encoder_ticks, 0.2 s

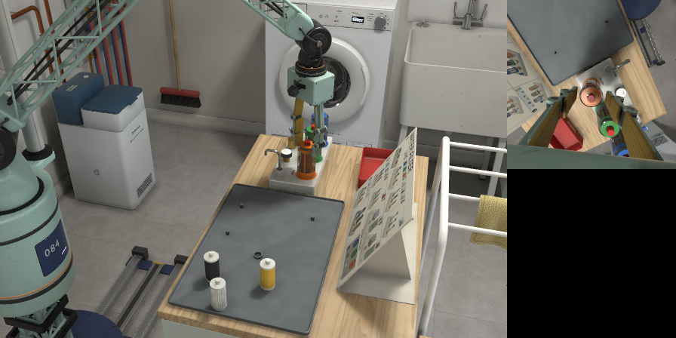R joints -33 45 86 0 49 160, 761 480 156, 0 0 -100, -80 60 0, 74. Torso joints 148. Base. Camera 1038 -961 1035, -25 79 -55, 96 29 -2
1670,2556,3026,2051,2611,3868,74,148,0,0,2048

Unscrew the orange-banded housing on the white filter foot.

1670,2561,3033,2051,2596,3868,74,148,0,0,2048
